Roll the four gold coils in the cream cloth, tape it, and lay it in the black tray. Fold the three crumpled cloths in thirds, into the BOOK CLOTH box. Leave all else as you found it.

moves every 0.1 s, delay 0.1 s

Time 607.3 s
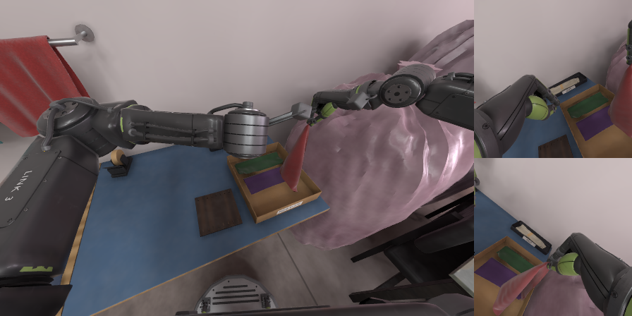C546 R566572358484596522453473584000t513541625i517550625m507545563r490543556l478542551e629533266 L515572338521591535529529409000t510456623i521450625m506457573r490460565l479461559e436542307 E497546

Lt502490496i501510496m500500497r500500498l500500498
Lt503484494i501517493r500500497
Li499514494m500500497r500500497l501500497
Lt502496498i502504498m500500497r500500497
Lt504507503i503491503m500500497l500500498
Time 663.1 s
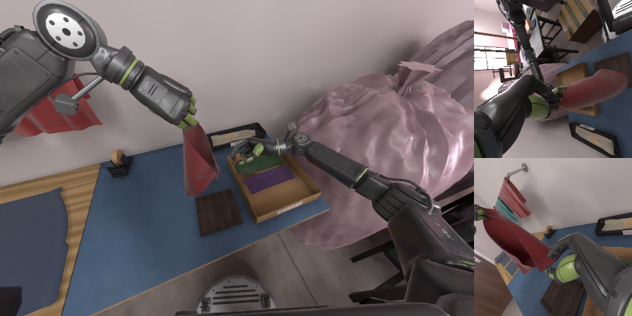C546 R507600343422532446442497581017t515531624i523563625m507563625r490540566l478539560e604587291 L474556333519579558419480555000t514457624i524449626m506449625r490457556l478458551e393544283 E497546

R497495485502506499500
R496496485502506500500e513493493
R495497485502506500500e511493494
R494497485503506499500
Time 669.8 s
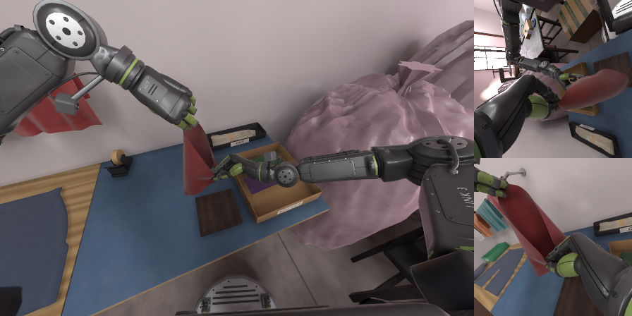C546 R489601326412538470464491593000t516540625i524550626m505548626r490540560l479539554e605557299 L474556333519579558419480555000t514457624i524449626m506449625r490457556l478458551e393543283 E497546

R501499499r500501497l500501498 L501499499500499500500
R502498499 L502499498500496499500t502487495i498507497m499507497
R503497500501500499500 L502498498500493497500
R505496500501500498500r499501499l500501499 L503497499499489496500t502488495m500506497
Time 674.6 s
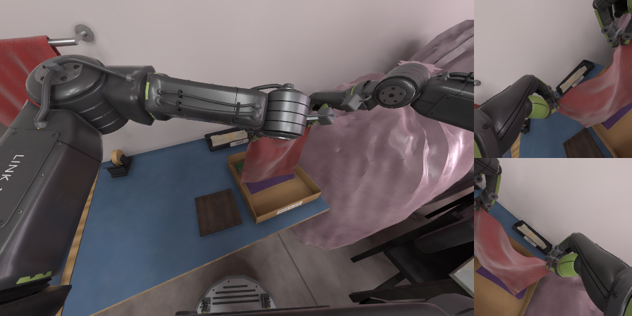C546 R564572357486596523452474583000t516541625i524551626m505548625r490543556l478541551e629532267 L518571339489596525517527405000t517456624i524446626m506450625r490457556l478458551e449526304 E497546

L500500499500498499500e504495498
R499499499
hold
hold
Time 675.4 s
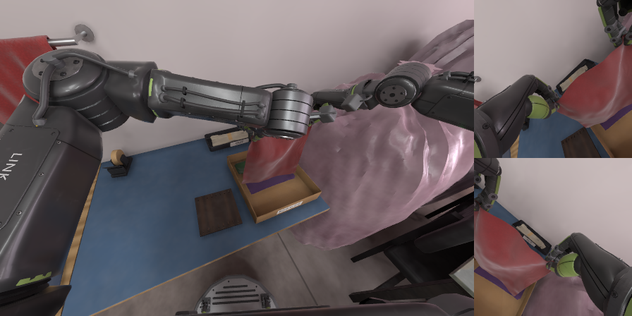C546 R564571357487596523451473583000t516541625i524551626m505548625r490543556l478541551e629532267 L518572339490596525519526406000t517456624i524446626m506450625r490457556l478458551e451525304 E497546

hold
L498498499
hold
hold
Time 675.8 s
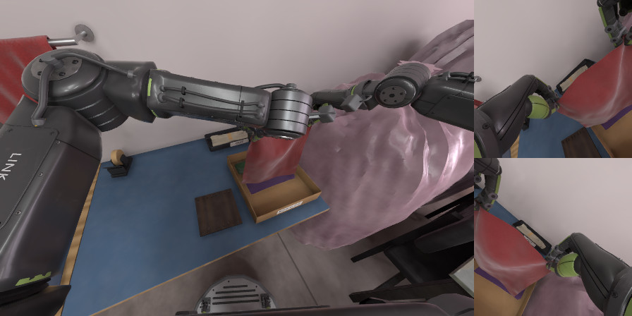C546 R564572357487596523451473583000t516541625i524551626m505548625r490543556l478541551e629532267 L518572339490596525520526406000t517456624i524446626m506450625r490457556l478458551e451525304 E497546

hold
hold
hold
hold
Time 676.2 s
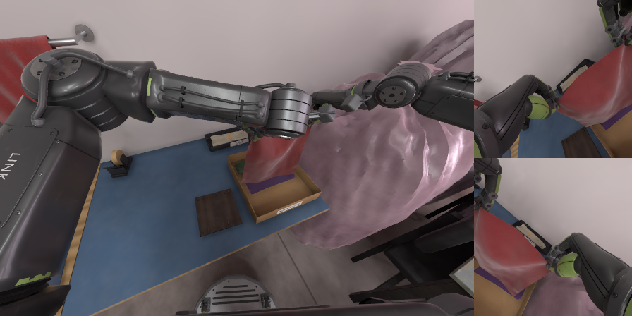C546 R564572357487596523451473583000t516541625i524551626m505548625r490543556l478541551e629532267 L518572339490596525519526406000t517456624i524446626m506450625r490457556l478458551e451525304 E497546

hold
hold
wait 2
R501499499 L501499499
R504499500 L504500500
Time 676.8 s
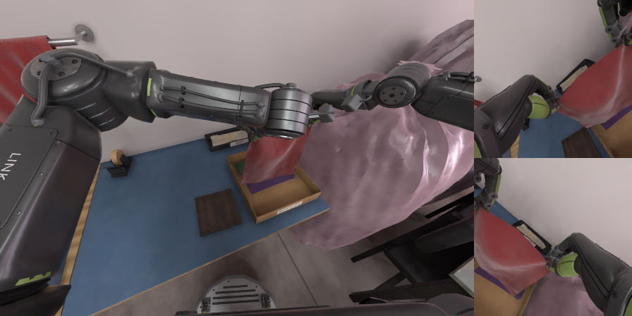C546 R564572357487596523451473583000t516541625i524551626m505548625r490543556l478541551e629532267 L518572339490596525520526406000t517456624i524446626m506450625r490457556l478458551e451525304 E497546

R508500501 L507501500
R511501502 L509501501
R512502502 L510502501
R511503502500501499500 L509503501500499499500
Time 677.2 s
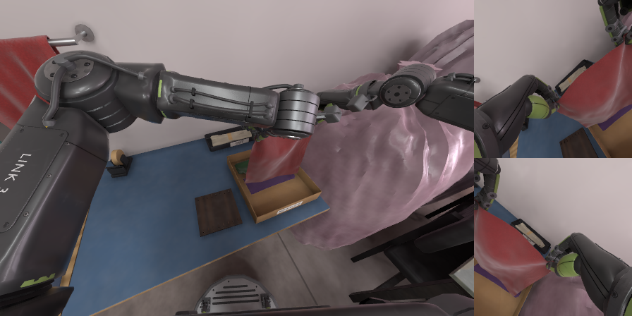C546 R568572358487596523451473583000t516541625i524551626m505548625r490543556l478541551e630534266 L521572340490596525520526406000t517456624i524446626m506450625r490457556l478458551e454525304 E497546

R509504501 L507504501
R507504501 L506504501
R505504500 L504504500
R504504500 L503504499
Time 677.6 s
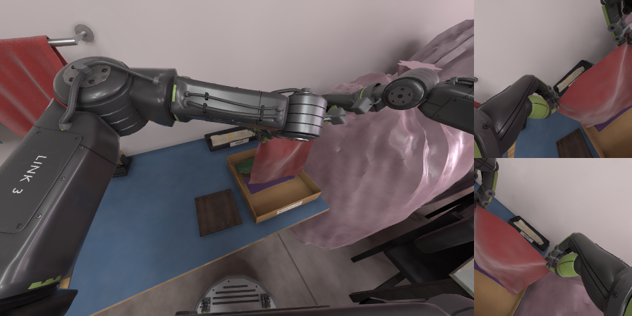C546 R572575359488596523452474584000t516541625i524551626m505548625r490543556l478541551e630536265 L525575341490596524521526406000t517456624i524446626m506450625r490457556l478458551e458527304 E497546

R503505499 L502506498
R502507499 L501507498
R501508499 L500507499
R501508499 L500508499
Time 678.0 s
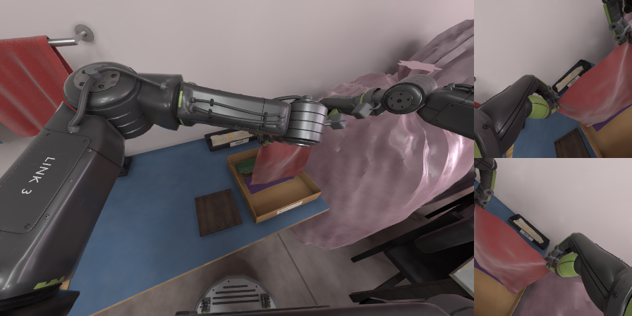C546 R574578359488597523452474584000t516541625i524551626m505548625r490543556l478541551e631537264 L526578341490596524520526406000t517456624i524446626m506450625r490457556l478458551e459529305 E497546

R501509499 L500509499
R502510499 L500510498
R501511499e500499500 L499511498
R501511499e500500501 L499512498e501511503
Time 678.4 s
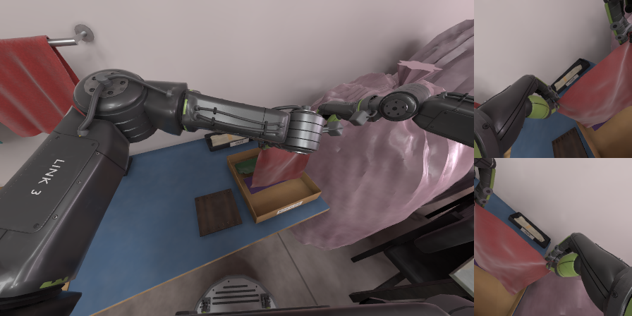C546 R575582360488597523452474584000t516541625i524551626m505548625r490543556l478541551e631539264 L527582340490596524520526406000t517456624i524446626m506450625r490457556l478458551e460531305 E497546

R499507499e500503501 L499509498e501513503
R499506499e500505501 L499506499e500513503
hold
hold
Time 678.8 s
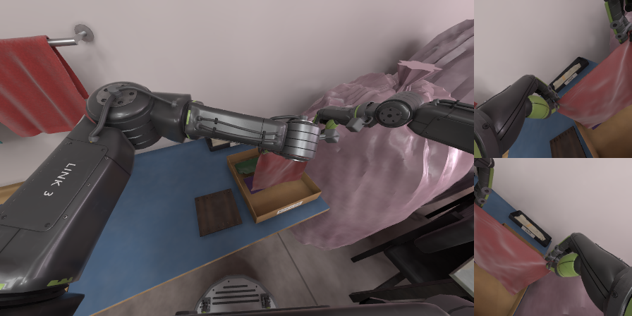C546 R575586360488597523452474584000t516541625i524551626m505548625r490543556l478541551e631539264 L527586340491597524520526406000t517456624i524446626m506450625r490457556l478458551e460536306 E497546

R499498498 L498499498500500500500
hold
L499499499
hold
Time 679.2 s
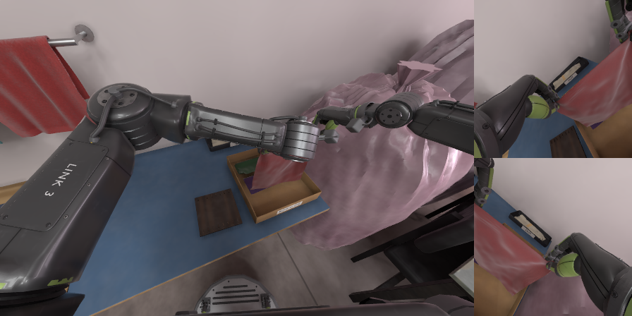C546 R575586359488596523452474584000t516541625i524551626m505548625r490543556l478541551e632540264 L526586340491597524520526406000t517456624i524446626m506450625r490457556l478458551e460537307 E497546

hold
hold
R499500499 L499500498
R499501499 L498502498
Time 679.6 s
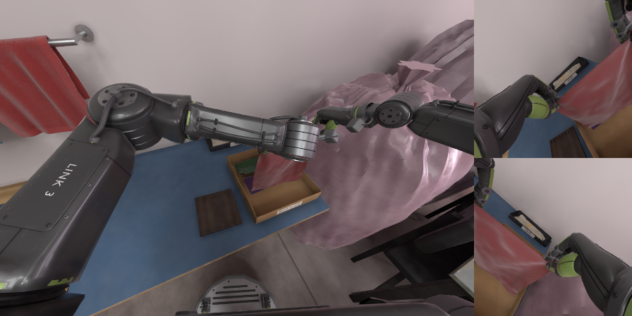C546 R575586360488596523452474584000t516541625i524551626m505548625r490543556l478541551e631540264 L527586340490597524520526406000t517456624i524446626m506450625r490457556l478458551e460537307 E497546

R499503498 L498504498500501500500
R499503498 L498505498
R500503499 L498506498
R500504499 L498506498e499511502
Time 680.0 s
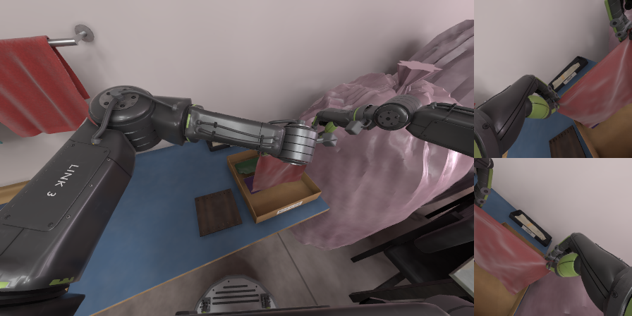C546 R576588359488596523452474584000t516541625i524551626m505548625r490543556l478541551e632540264 L526589340491597524520526405000t517456624i524446626m506450625r490457556l478458551e459538307 E497546

R500504498500501500500 L498505498499501500500e497515503
R499503498 L498505498e499512502
R499502499 L498504498500501500500e500507501
R499503499 L499504498
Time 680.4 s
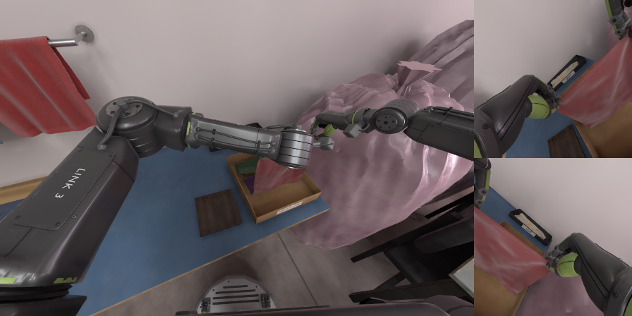C546 R576590359488597523453474584000t516541625i524551626m505548625r490543556l478541551e632541264 L526591340491597524519525405000t517456624i525446626m506450625r490457556l478458551e459542308 E497546

R500500499500500500500
hold
hold
hold
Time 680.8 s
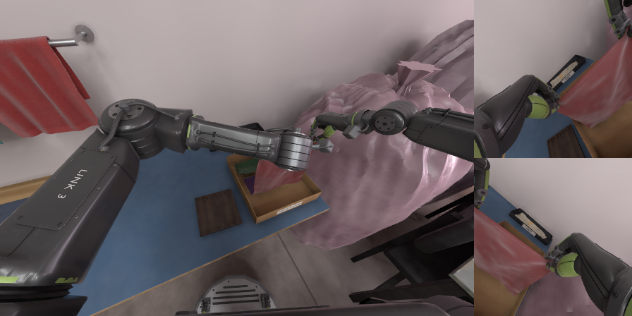C546 R576591359488597523453474584000t516541625i524551626m505548625r490543556l478541551e632541264 L526593340491597524518525405000t517456624i525446626m506450625r490457556l478458551e458544308 E497546

L498499499
hold
R499500499
R498502500 L498501500
R498504500 L498505500
R498507500 L498508500
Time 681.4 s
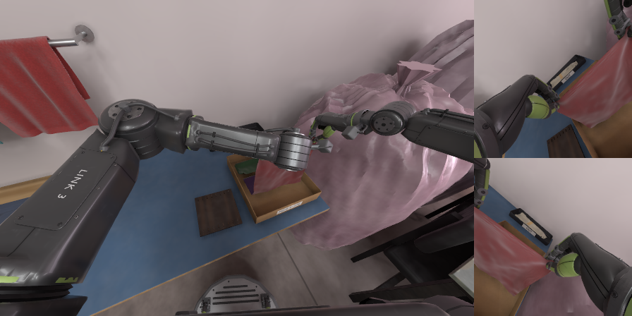C546 R576592360488597523453474584000t516541625i524551626m505548625r490543556l478541551e632541265 L526593340491597524518525405000t517456624i525446626m506450625r490457556l478458551e458544308 E497546

R498509498 L499509500e502514501
R499508496500500499500e501508499 L500507497e502515502
R501505493e503510496 L502505493e504513500
R503503489501501499500 L504503488
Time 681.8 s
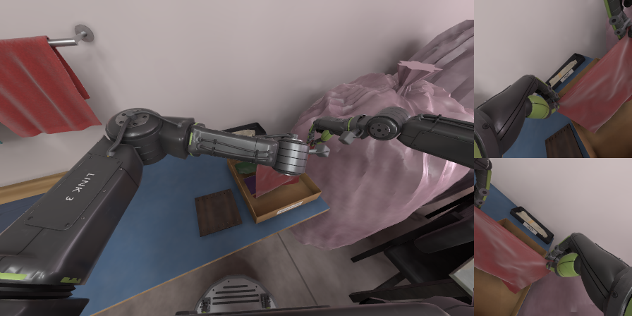C546 R576595359489597523453475584000t516541625i524551626m505548625r490543556l478541551e632542265 L526597340491597524518525405000t517456624i525446626m506450625r490457556l478458551e458548308 E497546

R504501485 L504502485501500500500
R505501483 L504502484501501500500
R505502484500501500500 L505503483
R504503486 L504504485
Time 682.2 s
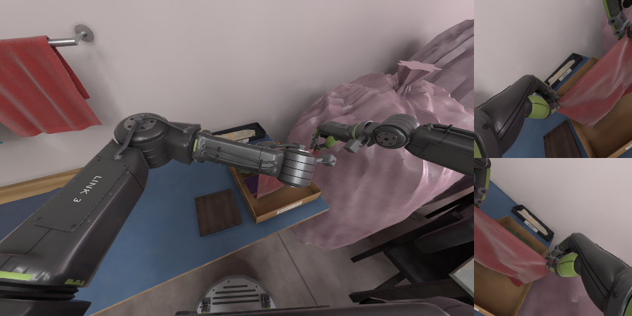C546 R578597353489597524453474585000t516541625i524551626m505548625r490543556l478541551e634546260 L528598334491597525517526405000t517456624i525446626m506450625r490457556l478458551e461551308 E497546

R504505487500501499500 L503505487500501500500
R503506487500501499500 L503506488
R503507488 L503506488500501499500
R503506488500501500500 L503506488
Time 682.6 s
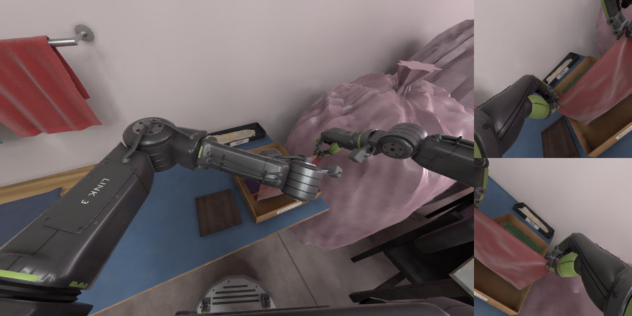C546 R580599348490597524455474585000t516541625i524551626m505548625r490543556l478541551e636548254 L531601329492597525516526405000t517456624i525446626m506450625r490457556l478458551e463553308 E497546

R504506487 L503505487500501500500
R504504486500501500500 L504504486
R504503486 L504504486500501500500e509501498
R503504489 L503505489500501500500
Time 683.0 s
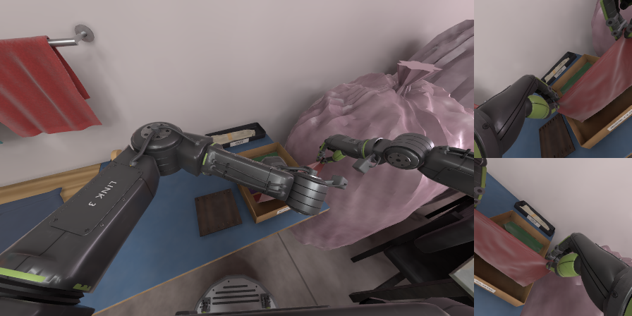C546 R582602343490597524456474586000t516541625i524551626m505548625r490543556l478541551e637551249 L533604324492597525515526405000t517456624i525446626m506450625r490457556l478458551e466555307 E497546

R502507492 L502506492
R501510494500501500500 L501510494e504517498
R500512496 L500512495e501524498
R500514496 L500514496500501500500e501525497
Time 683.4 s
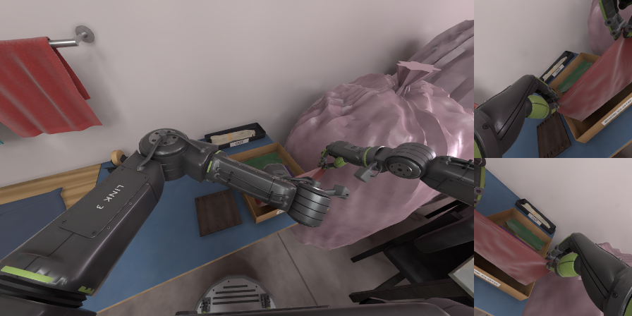C546 R583606340490596524457474586000t516541625i524551626m505548625r490543556l478541551e638553245 L534608321492597525514526404000t517456624i525446626m506450625r490457556l478458551e468558307 E497546

R500514497 L499514497e500522497
R499512499 L498512499e499518497
R498509501 L498509501e499516497
R498505502 L498506501e499511498
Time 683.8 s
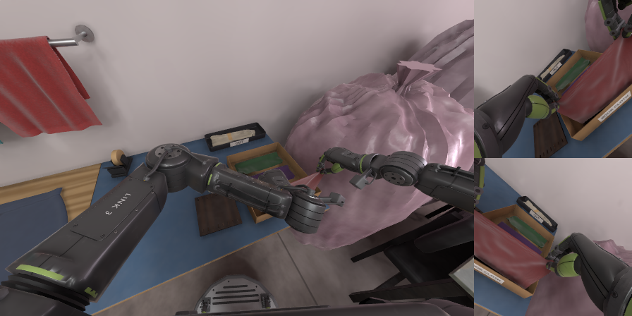C546 R583612340490597524457474586000t516541625i524551626m505548625r490543556l478541551e638553246 L534614321492597525514526404000t517456624i525446626m506450625r490457556l478458551e468568306 E497546

R498503501 L498504500e500509498
hold
hold
L499499499
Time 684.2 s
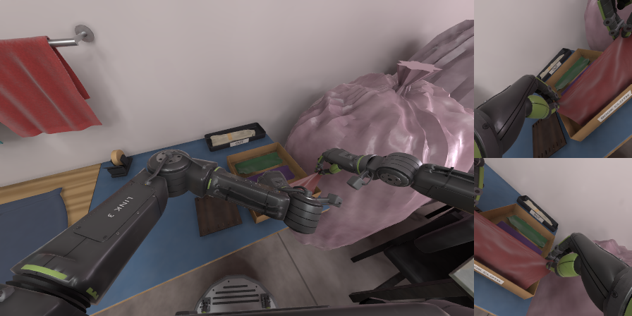C546 R583614340490597524457474586000t516541625i524551626m505548625r490543556l478541551e637553247 L534615321492597525514526404000t517456624i525446626m506450625r490457556l478458551e467571305 E497546

R499499499
hold
hold
hold
R497500502 L497499502
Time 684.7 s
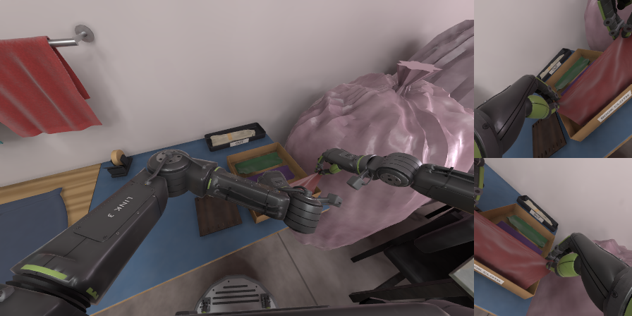C546 R583614340490597524457474586000t516541625i524551626m505548625r490543556l478541551e637553247 L534615321492597525514526404000t517456624i525446626m506450625r490457556l478458551e467571305 E497546

R496501506 L496500506
R494502510500501499500 L495502511e493505500
R492503514 L494503514500501500500e490511499
R491504515 L493504515
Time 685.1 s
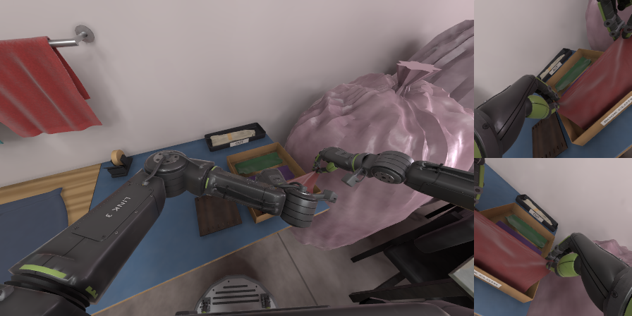C546 R582615344491597524457474587000t516541625i524551626m505548625r490543556l478541551e637552251 L532616325492597525513526404000t517456624i525446626m506450625r490457556l478458551e465572305 E497546

R492505513500501500500 L493505514500501499500
R493505512 L494506512
R493507511501501499500 L494507511500501500500e492508499
R494508512501502499500 L494508512500502500500e492513497
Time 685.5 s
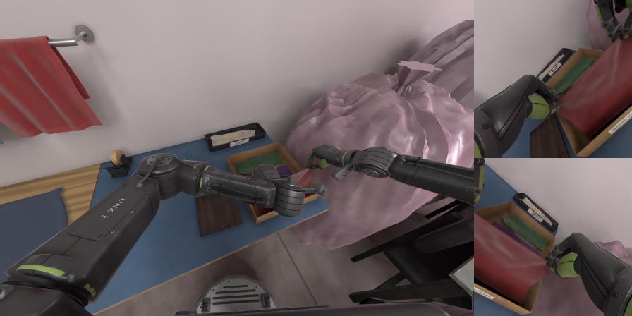C546 R579618350492597524458475587000t516541625i524551626m505548625r490543556l478541551e635551259 L530619331493597525512525404000t517456624i525446626m506450625r490457556l478458551e461575305 E497546

R494509511 L494508512e492510498
R493509511 L494509511501501500500e493507498
R494511511500501500500 L495511511501501500500e494510497
R494512510501502500500 L495512510500502499500e494514495
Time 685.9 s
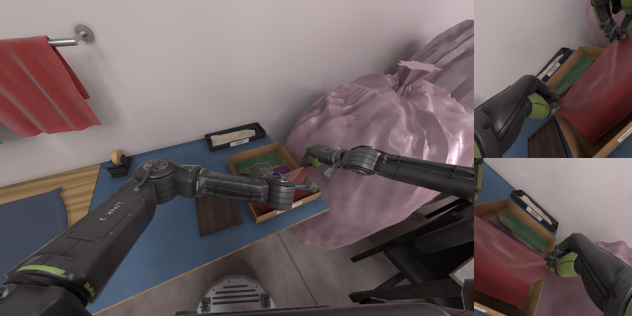C546 R577622356493597524460475588000t516541625i524551626m505547625r490543556l478541551e632552266 L528623337493597525510526404000t517456624i525446626m506450625r490457556l478458551e457579304 E497546

R494513509501502499500 L494513509e494513496
R494514509 L495513509500501500500e495509497
R496514508500502500500 L495514509501502500500e496512495
R496511506 L496511506e497512494
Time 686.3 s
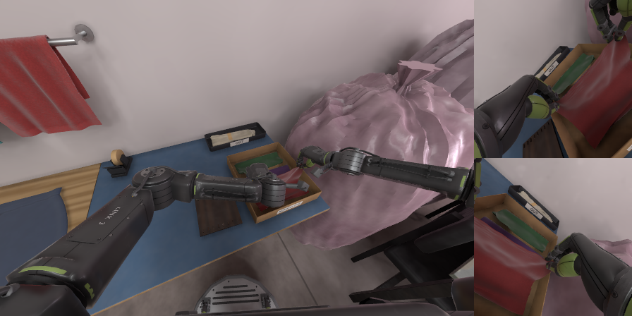C546 R575629360494597525462475589000t516541625i524551626m505547625r490543556l478541551e629555272 L526629341494597525508525404000t517456624i525446626m506450625r490457556l478458551e454584303 E497546

R497508504 L497508503e499510495
R498503501 Le500506497
R499500499 L499500500
hold
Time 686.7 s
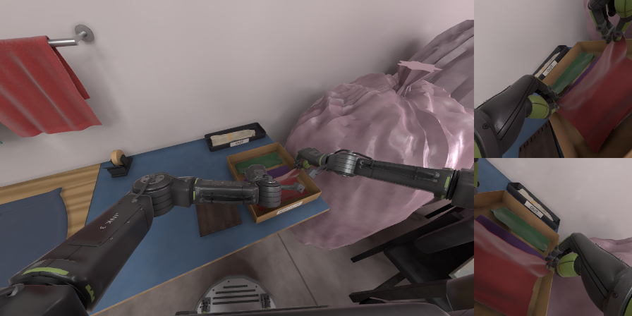C546 R575632362494597525463475589000t516541625i524551626m505547625r490543556l478541551e627558275 L526633343494597525507526404000t517456624i525446626m506450625r490457556l478458551e453588300 E497546

L499499499
hold
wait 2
R499496498 L499496498
R500492497 L500493497
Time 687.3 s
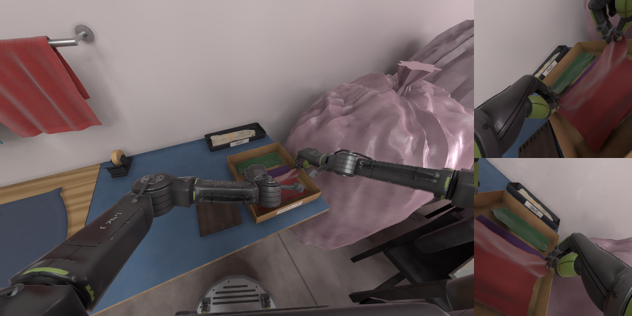C546 R575632362494597525463475589000t516541625i524551626m505547625r490543556l478541551e627558275 L525633343494597525507526404000t517456624i525446626m506450625r490457556l478458551e453588300 E497546

R501487496 L501489495
R501484494 L502486493
R502483492 L502484491
R502483492 L502485491
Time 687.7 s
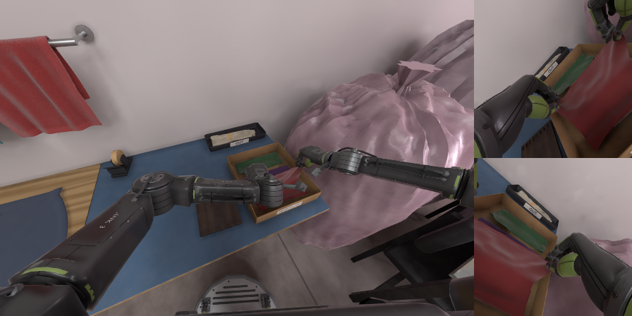C546 R575628361494597525463474589000t516541625i524551626m505547625r490543556l478541551e629556273 L526629341495597525507526404000t517456624i525446626m506450625r490457556l478458551e453587301 E497546

R502484491 L503486490501500501500
R502485490 L503487490
R503486490 L503488490
R503487489 L502488489
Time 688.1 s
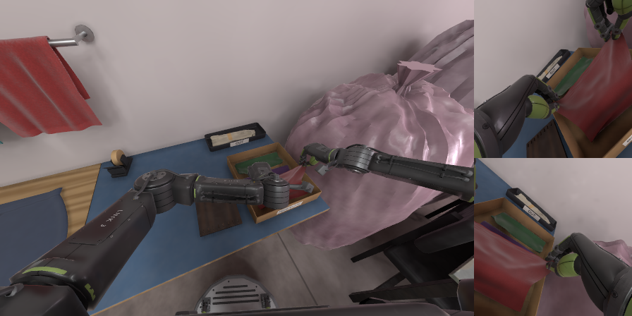C546 R576621357494597525463474589000t516541625i524551626m505547625r490543556l478541551e631553268 L528623338494596526507527404000t517456624i525446626m506450625r490457556l478458551e455586301 E497546

R503488488 L503490489e506495502
R504490488 L503491489
R504491488 L503492488501500500500
R503491487 L503493488
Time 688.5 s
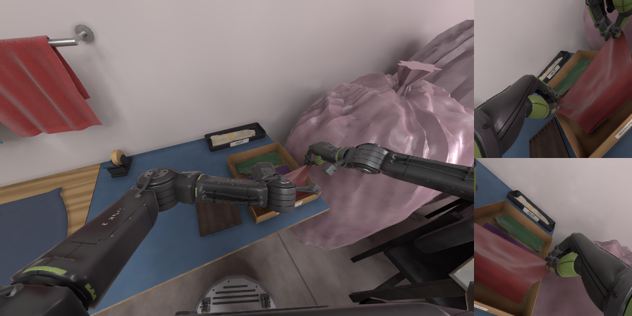C546 R578617353494597525463474589000t516541625i524551626m505547625r490543556l478541551e633551262 L529619333494596526507527404000t517456624i525446626m506450625r490457556l478458551e457584302 E497546

R504492485500500499500 L503494487
R505493484 L504494486
R505494484 L504495485
R506496483 L504497485501500500500
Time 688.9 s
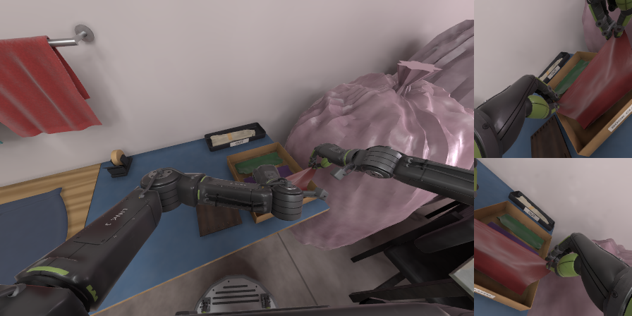C546 R580614347494597525463475589000t516541625i524551626m505547625r490543556l478541551e636552255 L531617328494596527507527404000t517456624i525446626m506450625r490457556l478458551e460584302 E497546

R506499481 L504499485
R506501480 L504500486
R505503483 L502501489
R503505488500499500500 L501503492500499501500
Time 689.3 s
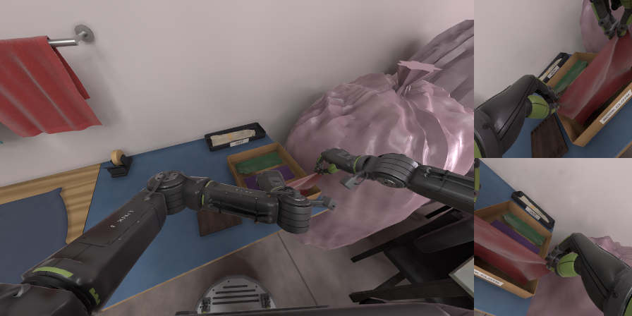C546 R583613339494597525463474589000t516541625i524551626m505547625r490543556l478541551e637554247 L533616322494596528507528404000t517456624i525446626m506450625r490457556l478458551e463586301 E497546

R500507494 L499503497
R499507499 L498503501500500500500
L498502502
R498500500
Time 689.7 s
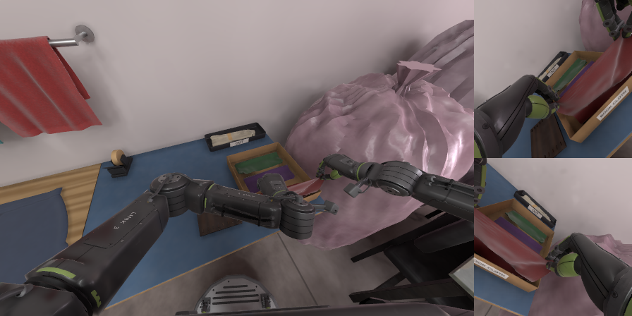C546 R584616337494597525462474589000t516541625i524551626m505547625r490543556l478541551e638554244 L533618321493596528507528404000t517456624i525446626m506450625r490457556l478458551e464587300 E497546

hold
R499499498
hold
hold
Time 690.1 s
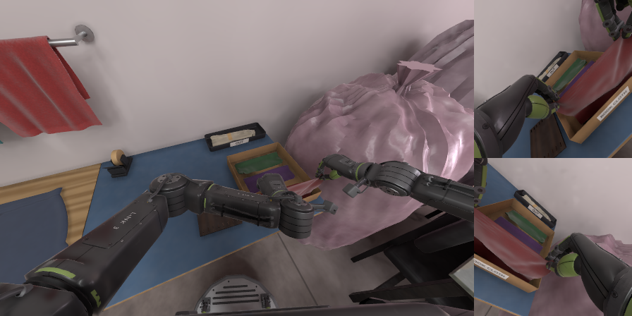C546 R584617337494597525462474589000t516541625i524551626m505547625r490543556l478541551e638554244 L533618321493596528507528404000t517456624i525446626m506450625r490457556l478458551e464587300 E497546

hold
hold
hold
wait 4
R498499501 L498499500e500496502
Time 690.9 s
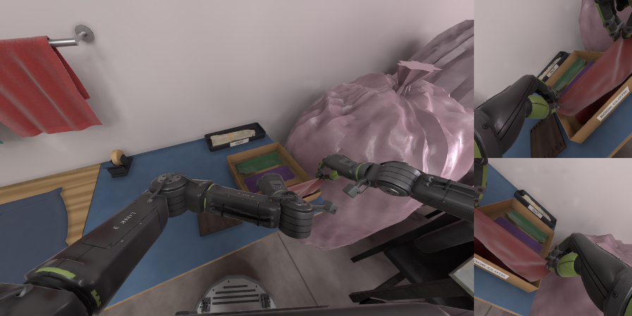C546 R584617337494597525462475589000t516541625i524551626m505547625r490543556l478541551e638554244 L533618321493596528507528404000t517456624i525446626m506450625r490457556l478458551e464587300 E497546

R497499503 L498499502
R496499507 L497499505
R495499510 L496500508
R494500513500501500500 L495501510
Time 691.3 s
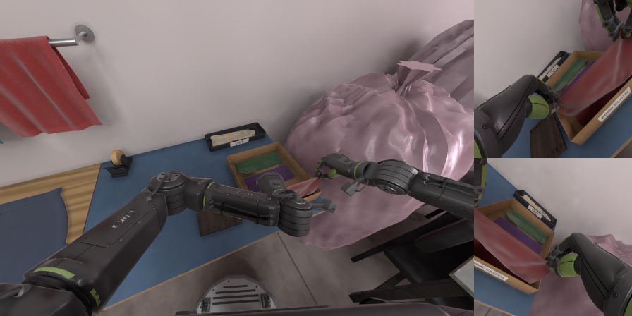C546 R583617339494597525462475589000t516541625i524551626m505547625r490543556l478541551e637554247 L533618323493596528507528404000t517456624i525446626m506450625r490457556l478458551e463586301 E497546

R493500515 L494502512
R493501516 L494503512
R492501515e494495520 L494503511
R493502514e494495518 L494503511500500499500
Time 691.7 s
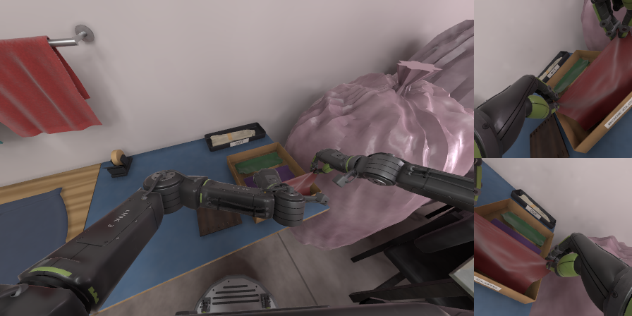C546 R581618345494597525463475589000t516541625i524551626m505547625r490543556l478541551e636553255 L531620328493596528507528404000t517456624i525446626m506450625r490457556l478458551e460585301 E497546

R493502514500501500500e493496518 L494504511
R493503514 L495506511
R493504514 L495505512
R493506515 L494506513499500500500
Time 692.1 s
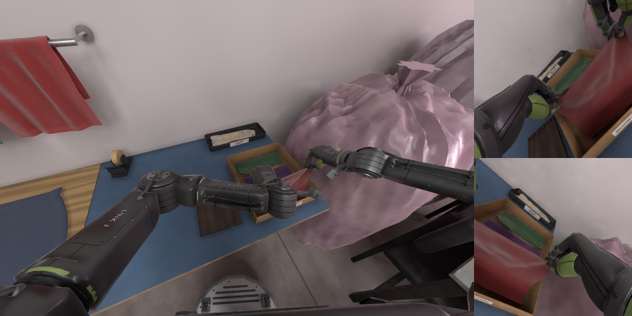C546 R579619352494597525463475590000t516541625i524551626m505547625r490543556l478541551e633551263 L529622333493596527507528404000t517456624i525446626m506450625r490457556l478458551e457586301 E497546

R492507515 L494507513
R492508514500501500500 L494508512
R493510513 L494509511
R494510512 L494510510
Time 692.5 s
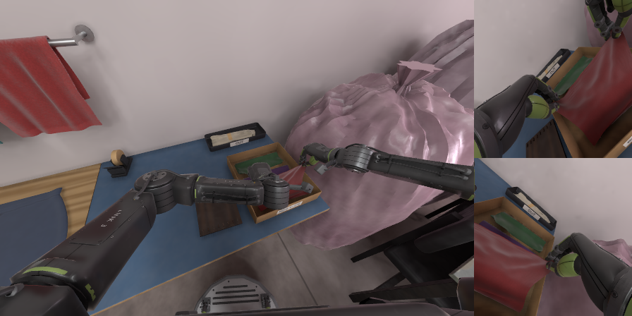C546 R576623359495597524464475590000t516541625i524551626m505547625r490543556l478541551e630552270 L527626339493596526507527404000t517456624i525446626m506450625r490457556l478458551e455586301 E497546

R494511510 L495510509500500499500e497500500
R496511508 L497511506
R497511505500501500500 L498511504
R498513501 L498512501
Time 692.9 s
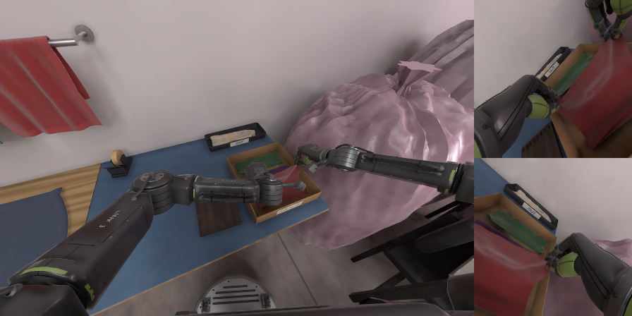C546 R574628364495597524464476590000t516541625i524551626m505547625r490543556l478541551e627555276 L525631343494596526508527404000t517456624i525446626m506450625r490457556l478458551e453587301 E497546

R499514498 L499512499500500500500
R499514497 L500513496
R500514496 L501512494
R501512493500501500500 L502511492e503513493
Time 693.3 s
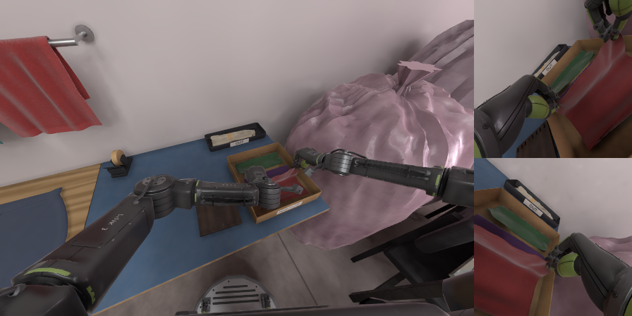C546 R574635364495597524465476590000t516541625i524551626m505547625r490543556l478541551e626559277 L525637343494596526508526404000t517456624i525446626m506450625r490457556l478458551e453590299 E497546

R502510490 L503509490499500499500e503516491
R504510487 L503508488
R505509486 L503508487
R505510485500501500500 L504508487
